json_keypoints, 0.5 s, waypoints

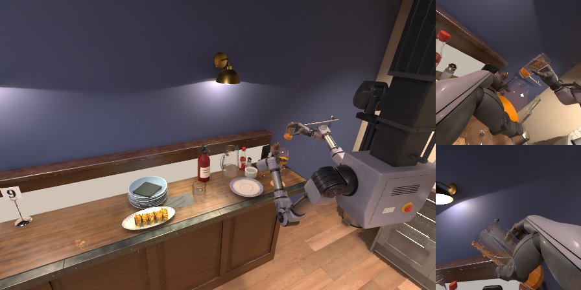R 791 -48 310, 21 91 -36, 87 0 50, 53, tips 14 11 124, 23 78 125, 5 80 126, -14 81 122, -34 77 109. L 593 93 198, 6 -98 -19, -100 -6 0, 73, tips 16 -6 126, 25 -94 126, 5 -96 125, -15 -92 121, -37 -91 108. Base. Camera -573 837 864, 88 -22 -41, -22 -97 5
{"right": {"points": [765.3, -157.1, 353.6, 759.0, -48.2, 291.8, 822.1, -48.2, 328.3], "thumb": [14.5, 11.5, 124.3], "index": [23.4, 78.5, 125.0], "middle": [5.0, 80.3, 125.6], "ring": [-13.8, 80.9, 122.0], "little": [-34.3, 76.9, 109.3]}, "left": {"points": [586.2, 210.8, 219.7, 546.8, 90.3, 197.3, 640.2, 96.0, 197.7], "thumb": [15.5, -6.2, 125.6], "index": [24.8, -93.9, 125.9], "middle": [5.0, -95.5, 124.6], "ring": [-14.8, -91.5, 121.2], "little": [-37.2, -90.7, 108.3]}, "base": [0.0, 0.0, 0.000]}

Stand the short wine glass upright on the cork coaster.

{"right": {"points": [750.4, -168.3, 296.3, 732.5, -52.3, 258.0, 789.0, -53.4, 272.6], "thumb": [16.8, 45.7, 116.4], "index": [22.5, 62.4, 122.2], "middle": [5.0, 68.8, 123.3], "ring": [-13.9, 77.5, 121.7], "little": [-34.5, 75.8, 109.4]}, "left": {"points": [556.3, 229.5, 185.4, 527.1, 110.0, 156.8, 605.5, 116.4, 158.4], "thumb": [18.2, -33.2, 123.4], "index": [25.8, -79.9, 126.9], "middle": [3.0, -85.5, 124.6], "ring": [-15.0, -91.7, 121.2], "little": [-37.7, -91.1, 108.3]}, "base": [-0.1, 0.1, 0.000]}
